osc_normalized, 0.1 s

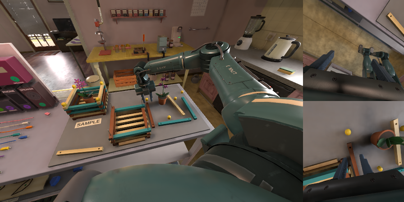R 514 -268 83, -5 -12 -99, -32 -94 13, 36. L 297 358 190, -1 0 -100, -1 -100 0, 110. Base. Head -31 43. Camera 100 -43 513, 62 -38 -68, -52 -85 0

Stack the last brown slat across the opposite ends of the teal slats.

[0.000, 0.000, 0.000, 0.000, 0.000, 0.000, 0.35, 0.000, 0.000, 0.000, 0.000, 0.000, 0.000, -1.00, 0.000, 0.000, 0.000, 0.000, 0.000]
